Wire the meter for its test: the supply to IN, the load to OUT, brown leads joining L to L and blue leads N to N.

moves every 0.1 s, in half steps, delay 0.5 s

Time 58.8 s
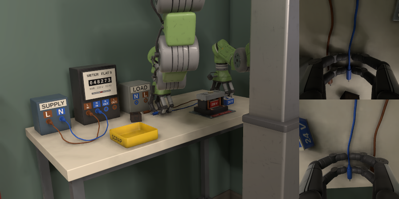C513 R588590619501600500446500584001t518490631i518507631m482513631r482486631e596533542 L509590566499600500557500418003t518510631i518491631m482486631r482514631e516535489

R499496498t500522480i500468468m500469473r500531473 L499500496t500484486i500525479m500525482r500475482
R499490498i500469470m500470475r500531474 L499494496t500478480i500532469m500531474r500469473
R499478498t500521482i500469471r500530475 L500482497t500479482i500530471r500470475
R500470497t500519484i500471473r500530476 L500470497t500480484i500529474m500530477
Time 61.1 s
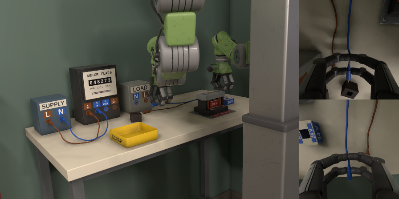C513 R588580619500600500447500585000t518494630i518504630m482510629r482489629e596529542 L509581565499600499556500417000t518506629i518496629m482489629r482510629e516532490

Rt500521482
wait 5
R488490491 L491492492
R475482481502498499500 L481482485500502500500
R456468466502492499500 L464470472499506498500
R439458453501488502500 L451460462499512498500
R421452442501484502500 L440452455497516500500
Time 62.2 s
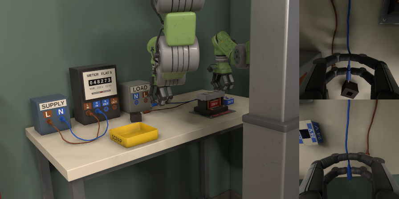C513 R588580619500600500447500585000t518494630i518504630m482510629r482489629e596529542 L509581565499600499556500417000t518506629i518496629m482489629r482510629e516532490

R409450434501480502500e472480461 L437450450494520499500e487486493
R404452430501472502500 L438454452493526498500
R403460428501466502500 L442460454493532498500
R402468424501462504500 L446470456492538499500
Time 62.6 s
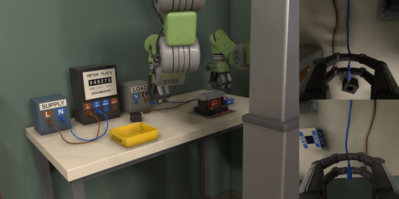C513 R582576614501600501444500583000t518494630i518504630m482510629r482489629e593529538 L504576562500600499554499416000t518506629i518496629m482489629r482510629e513531487

R402472424501456504500 L450474458490544500500r500470476
R402478424501452504500 L454478460490548500500
R402482424502450506500 L458482462490550500500
R402488424500446507500 L459486463488552501500
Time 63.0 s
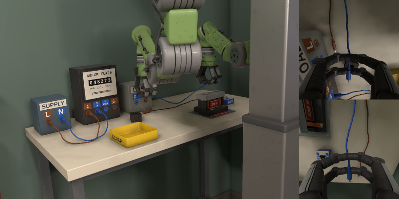C513 R563566601500600503431498572000t518494630i518504630m482510629r482489629e588526528 L491567552501600496539496408000t518506629i518496629m482489629r482510629e508526483

R403490426500444507500 L461490465488554504500
R403494426500442507500 L465496467488556504500
R406500426500438507500 L469500469488560504500
R405508429499436508500 L471508472488562507500
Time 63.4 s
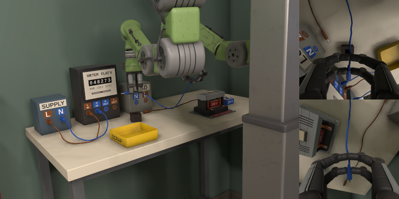C513 R542561586496600504412495547000t518494630i518504630m482510629r482489629e583525521 L480562544499600490508490401000t518506629i518496629m482489629r482510629e505519479

R406514433497434510500 L472514476489564508500
R414526443496438508500e464496500 L474528482492560509500e510510477
R420540455498444507500 L474542489492554509500i500529473
R435554474498456507500 L476556501496542508500
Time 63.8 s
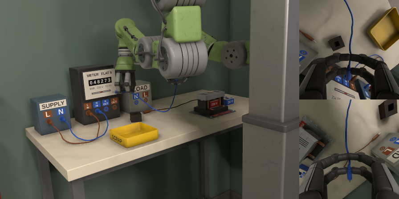C513 R522560570491600502401490507000t518494630i518504630m482510629r482489629e577525517 L472560537492598484469482407000t518506629i518496629m482489629r482510629e505514476

R448564492499470506500 L477562510498530507500
R466558508498484504500 L482558516498516504500
R481546515500494503500 L488546517
R492530516 L493530513
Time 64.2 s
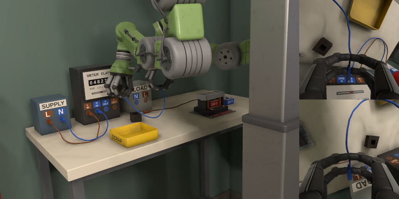C513 R502564557487599495408486462000t518494630i518504630m482510629r482489629e569525516 L465565532479596483433473431000t518505629i518496629m482489629r482510629e507516471

R497516510 L498514507503500500500
R501506504 L500504500
hold
R502498499 L502498499
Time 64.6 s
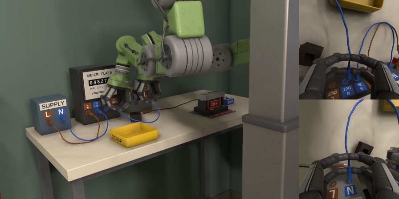C513 R492576555486599491418483445000t518494630i518504630m482510629r482489629e564528519 L460577535472595485422469445000t518505629i518496629m482489629r482510629e506523473

hold
hold
hold
R503498500
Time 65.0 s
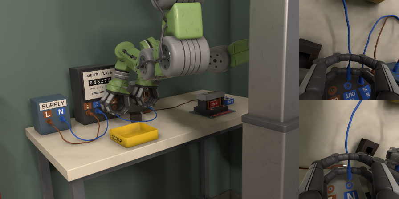C513 R491580557485599491418483445000t518494630i518504630m482510629r482489629e564528519 L459580536472595486422469445000t518505629i518496629m482489629r482510629e506524473

L504498499
R503498500
hold
hold
